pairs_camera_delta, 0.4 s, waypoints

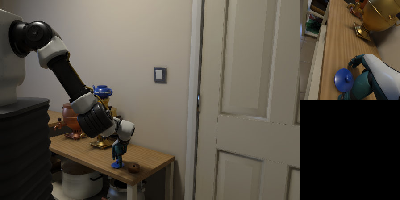R -167 317 1200, -1 99 15, -39 -14 91, 83, tips 15 -2 124, 24 96 126, 7 96 126, -10 40 66, -21 39 60. Base. Camera 525, 2 -99 -15

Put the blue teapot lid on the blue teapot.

position x=-1 y=+16 z=+1 rotation rx=+0.2 ry=-0.5 rz=+0.5 grip=+1 thumb thumb_x=+0 thumb_y=+0 thumb_z=+0 index index_x=+0 index_y=+0 index_z=+0 middle middle_x=+0 middle_y=+0 middle_z=+0 ring ring_x=+0 ring_y=+0 ring_z=+0 little little_x=+1 little_y=+0 little_z=-2 | base forward=+0 left=+0 turn_left=+0.0
